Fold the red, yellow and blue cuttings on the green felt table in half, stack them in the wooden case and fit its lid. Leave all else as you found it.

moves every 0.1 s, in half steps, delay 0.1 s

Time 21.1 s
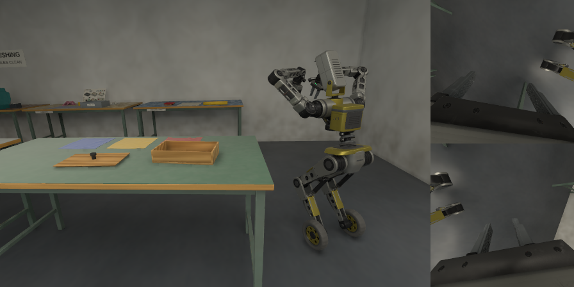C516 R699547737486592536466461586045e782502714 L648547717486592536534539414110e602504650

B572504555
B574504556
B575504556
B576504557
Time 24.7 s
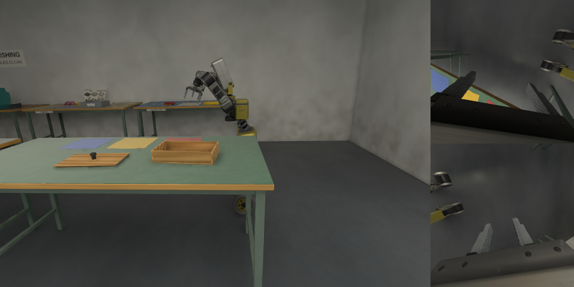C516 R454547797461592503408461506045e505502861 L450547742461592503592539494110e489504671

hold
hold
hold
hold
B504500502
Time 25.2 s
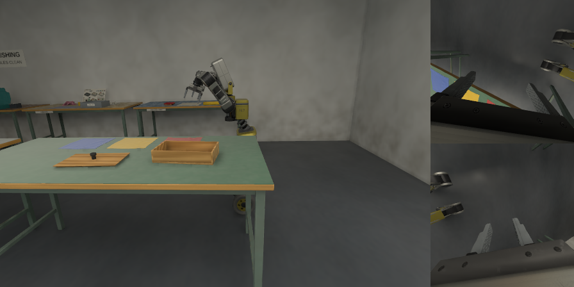C516 R454547797461592503408461506045e505502861 L450547742461592503592539494110e489504671

B511500504
B518500507
B525500510
B531500513
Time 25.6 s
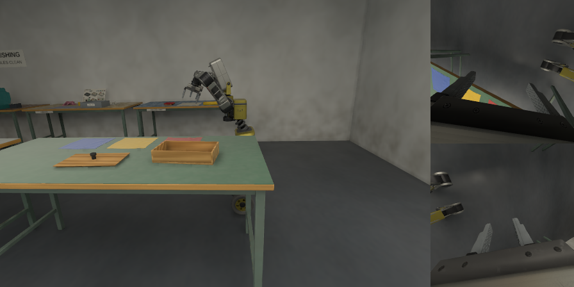C516 R448547796461592502408461505045e500502861 L445547741461592502592539495110e486504671

B537501515
B543501518
B548501520
B553501522
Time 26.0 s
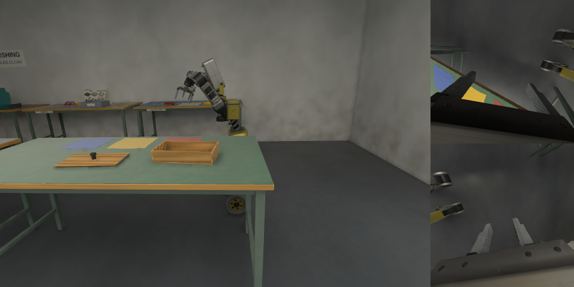C516 R430547792461592500408461500045e480502860 L430547737461592500592539500110e475504669

B558501523
B562501525
B565502527
B568502528
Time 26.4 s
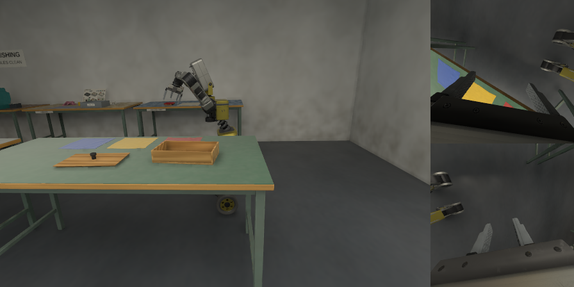C516 R403547785461592497408461494045e449502856 L407547730461592497592539506110e457504665

L500500498 B570502529
B572502530
B573502530
B573502530
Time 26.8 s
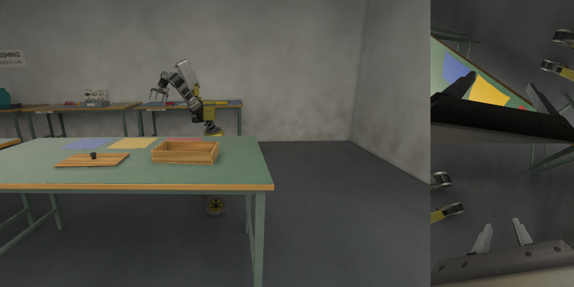C516 R371547773462592494409461486045e411502848 L380547719461592494591539515110e436504659

B573502530
R500500498 B573502530
B571502530
B569502529
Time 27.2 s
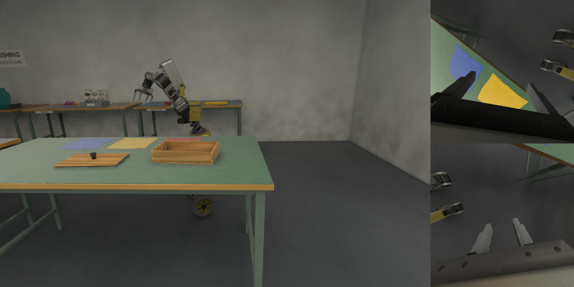C516 R339547758462592491411461478045e372502837 L353547705462592491589539523110e414504650

B566502527
B563501525
B559501524
B555501523
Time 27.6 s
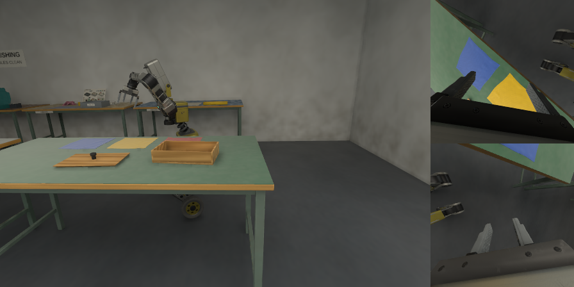C516 R312547742463592488413461470045e338502823 L330547690463592488587539530110e395504641

B550501521
B545501519
R501498502 L500500502 B539501516
B533500514
